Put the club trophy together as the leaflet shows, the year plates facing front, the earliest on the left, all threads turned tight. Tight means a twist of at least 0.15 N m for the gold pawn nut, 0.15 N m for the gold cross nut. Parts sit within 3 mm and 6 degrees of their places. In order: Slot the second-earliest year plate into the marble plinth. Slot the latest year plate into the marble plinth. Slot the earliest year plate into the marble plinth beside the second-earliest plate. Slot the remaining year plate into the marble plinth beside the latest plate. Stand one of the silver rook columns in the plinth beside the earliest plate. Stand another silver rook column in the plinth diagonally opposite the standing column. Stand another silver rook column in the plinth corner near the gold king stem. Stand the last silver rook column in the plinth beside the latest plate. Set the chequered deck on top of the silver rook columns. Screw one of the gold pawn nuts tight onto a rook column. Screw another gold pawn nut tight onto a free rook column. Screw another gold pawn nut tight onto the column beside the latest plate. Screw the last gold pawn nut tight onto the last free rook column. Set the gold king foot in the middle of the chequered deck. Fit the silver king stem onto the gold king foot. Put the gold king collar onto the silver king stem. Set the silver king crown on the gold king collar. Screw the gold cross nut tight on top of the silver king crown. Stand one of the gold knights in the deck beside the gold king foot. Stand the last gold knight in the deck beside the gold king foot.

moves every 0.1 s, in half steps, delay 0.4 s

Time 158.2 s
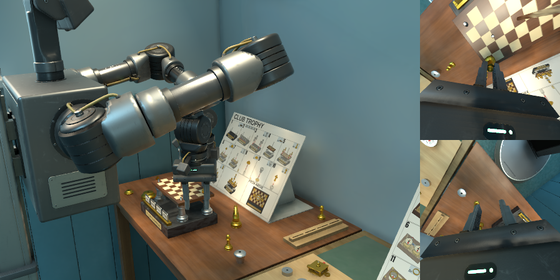C517 R488628512500600501400500505040e530530478 L493635566500600500534500594013e459541610

L502500504500612500500e499474488
L502500504500612500500
L504500504502610498500
L504500504502610498500
L504500504502614498500e501478484
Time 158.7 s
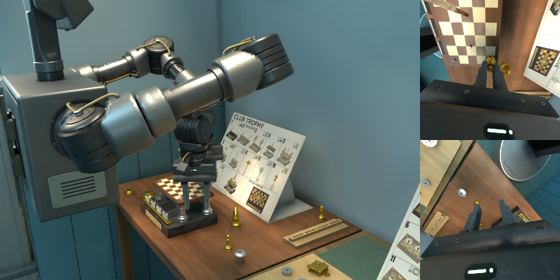C517 R488628512500600501400500505040e530530478 L493635566500600500598500521013e459536608

L506500504502612498500
L506500502502612498500
L506500502500610498500e501478482
L506500502500612500500
L506502500502612498500e502496494
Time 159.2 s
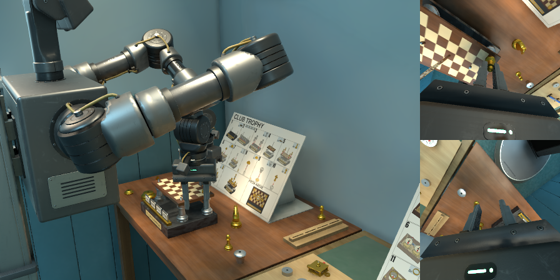C517 R488628512500600501400500505040e530530478 L492635566500600500569500428013e459531605

L508502500500612498500
L508502500500612498500e500502502
L506502498500612498500e502502498
L506502498500612500500
L506502498500610500500e502502498
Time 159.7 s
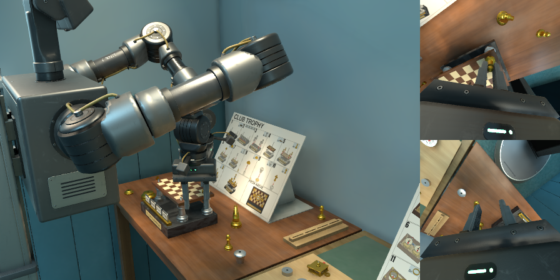C517 R488628512500600501400500505040e530530478 L492635567500600501475500403013e459526602

L506502496500612500500
L504502496500612500500e500506504
L504502496498612500500
L504502496498612500500
L502502496500604500500
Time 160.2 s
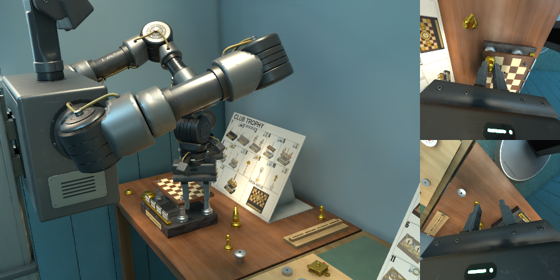C517 R488628512500600500400500505040e530530478 L492635567500600501405500470013e460526601

L502502496500566500500
L502502496500526500500
hold
hold
L500500500500500500500
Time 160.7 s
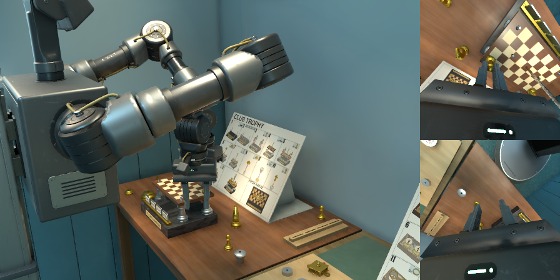C517 R488628512500600500400500505040e530530478 L493635567500600501423500564013e460524600

hold
hold
hold
L500500498500472500511
L500500498500444500500
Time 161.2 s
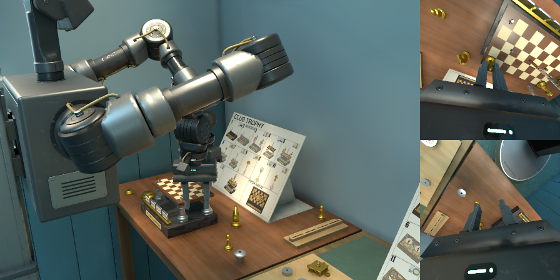C517 R488628512500600500400500505040e530530478 L493635567500600501431500573013e460524599

L500502496498418498500
L500502498498402500500
L500500500500394500500
L500500500500394500500e500516510
L500500500500392500500
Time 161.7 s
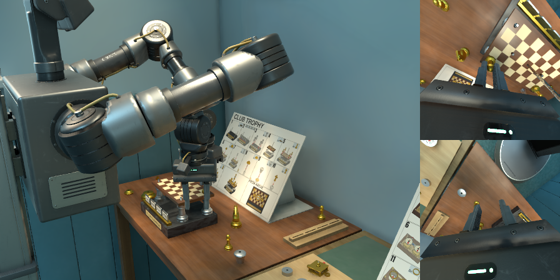C517 R488628512500600500400500505040e530530478 L493635567500600501419500558021e460525600

L500500500500392500500
L500500500500392498500
L500500500500394498500
L498500500500394500500e499516512
L500500500500392500500
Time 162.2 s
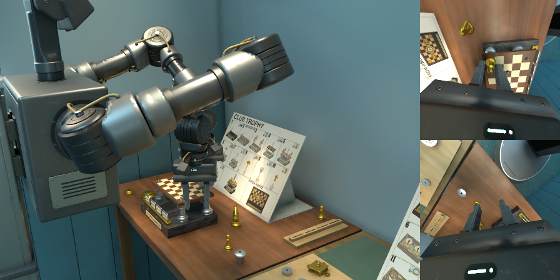C517 R488628512500600500400500505040e530530478 L493636566500600500405500470024e460530604

L500500498500392500500
L500500498498392500500
L500500500498392500500e498514508
L500500502500392500500
L500498500500394500500
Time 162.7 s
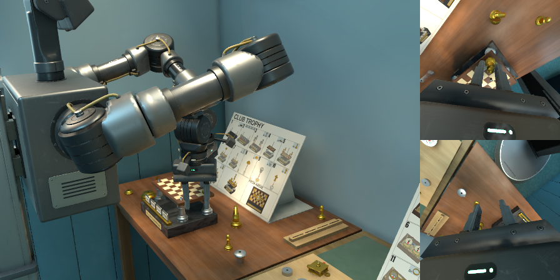C517 R488628512500600500400500505040e530529478 L493636567500600501471501404024e459535607

L500500500500394500500
L500500500500392500500
L500500500500394500500e500498500
L498500500500394500500e502490494
L498500498500394500500
